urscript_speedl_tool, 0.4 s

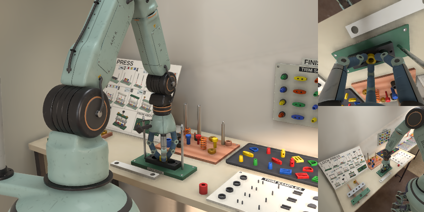R -3 566 1259, 0 100 0, -4 0 100, 19, tips 0 -17 146, 16 9 146, -14 8 146. Base. Camera 610, -1 30 95, 100 3 0

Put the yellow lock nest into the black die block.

speedl(in_tool([0.000, 0.000, -0.003, 0.02, 0.00, -0.07]), a=5)
rq_move(223)
set_thumb([0.000, -0.032, 0.013])
set_index([0.040, 0.022, 0.020])
set_middle([-0.040, 0.024, 0.022])
set_base([0.000, 0.000, 0.000])
